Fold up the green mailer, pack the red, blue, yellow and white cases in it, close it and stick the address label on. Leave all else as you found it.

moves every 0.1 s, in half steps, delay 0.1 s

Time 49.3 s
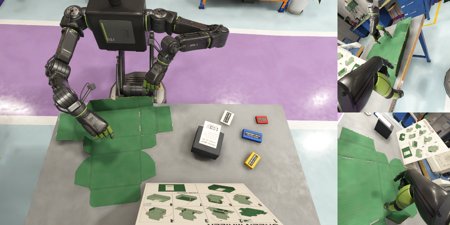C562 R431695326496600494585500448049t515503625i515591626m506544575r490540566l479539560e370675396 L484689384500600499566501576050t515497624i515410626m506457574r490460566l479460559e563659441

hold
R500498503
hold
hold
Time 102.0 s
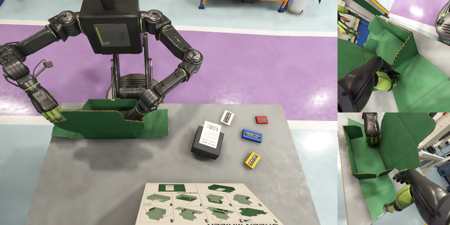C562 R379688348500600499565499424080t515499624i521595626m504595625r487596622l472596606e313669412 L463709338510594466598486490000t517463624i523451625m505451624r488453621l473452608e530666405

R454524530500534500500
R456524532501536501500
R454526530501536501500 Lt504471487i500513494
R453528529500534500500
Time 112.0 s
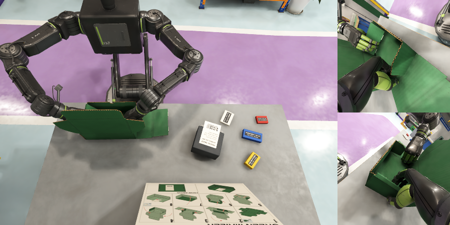C562 R407708343502600500600498502043t515522624i521580625m504581625r488579622l473577609e333652396 L464709338510594467598486490000t515463625i520451625m504451624r487453621l473452608e530666405

R490510501501500507500
R489508503t502516496i500489499m500494499r500495499
R489508503e499494501
R487508501e499494501
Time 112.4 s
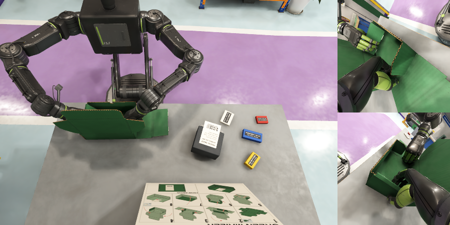C562 R406708343500600500600500502041t515524623i521580625m504580625r488578622l473577609e334652396 L464709338510594467598486490000t515463625i520451625m504451624r487452622l473452608e530666405

R487506501500498503500i500487499m500492499
R486506500500490503500
R487506498501482501500
R489506497501480501500
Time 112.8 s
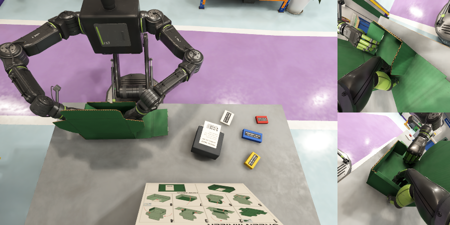C562 R405708343501600500600499510040t517526623i521581625m504580625r487577621l473577609e335652395 L464709338510594467598486489000t515463624i520450625m504450624r487452622l473452608e530666405

R489508500501484501500t498513497i500485498
R490506501500492503500
Rt495513497i501483498m500492499r500496500
hold
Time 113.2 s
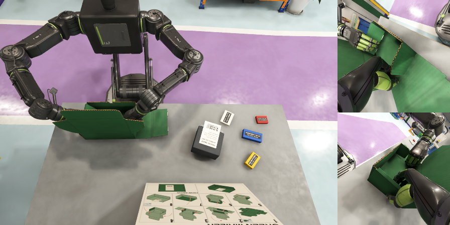C562 R405708343502600500599498516039t519527623i520582625m504580625r487576621l473577609e336653394 L464709338510594467598486489000t515463624i520450625m504450624r487452622l473452608e530666405

Rt494515496i501482498m501491499r500496499
Rt494516495i501481497m501491498r501495499
hold
Rt494518495i501481497m501491498
hold
hold
Rt493517494m501491498
hold
hold
Rt492517494
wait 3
Rt491515495i502482497
Rt490513496i502483498m501492498
R493510501500496503500t490512496i502484498
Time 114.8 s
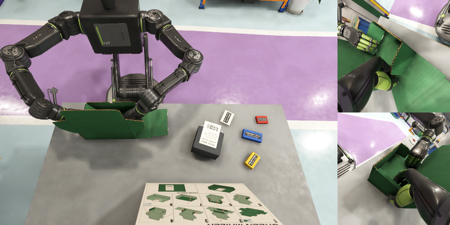C562 R405708343501600500599499516038t517527623i520581625m504579625r488575621l473577609e336653394 L464709338510594467598486489000t515463624i520450625m504450624r487452622l473452608e530666405

R496522504500494503500t492511496i501485498
R497528506501492504500t494516495i501483498
R494528506t496519495
Rt504522493i500485498m500494499r500498500
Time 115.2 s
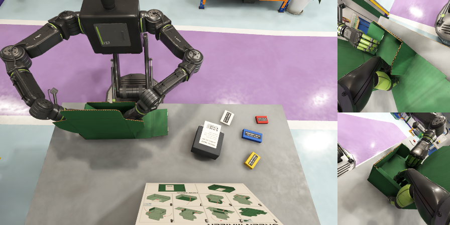C562 R405708343502600499598498518039t513525623i521580625m504578624r488573621l473577609e336654394 L464709338510594467598486489000t515463624i520450625m504450624r487452622l473452608e530666405

R491524506
hold
Rt503521494
R491522506
hold
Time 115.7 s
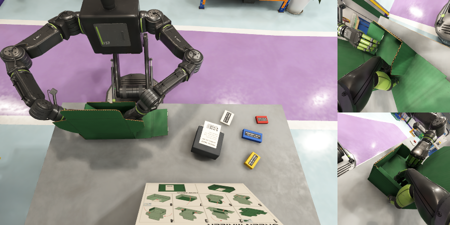C562 R405708343502600499598498519038t515526623i520580625m504578624r488573621l473577609e337654394 L464709338510594467598486489000t515463624i520450625m504450624r487452622l473452608e530666405

R491520506
R490518507
R490516507
R489516506
R489514506501498504500
R487512507
R487510507
